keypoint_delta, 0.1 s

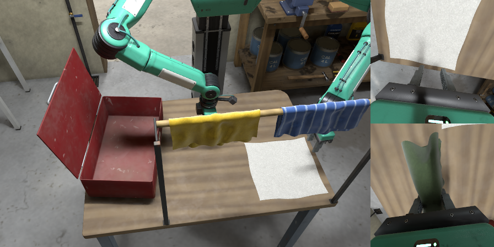R 83 1005 836, 0 100 0, 14 0 -99, 44. L 483 996 729, 1 100 -1, -14 1 99, 44. Base. Camera 1091, 0 77 64, 100 0 0

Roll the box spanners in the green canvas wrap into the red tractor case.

R500493500502500494500500506 L500500500 B500500500
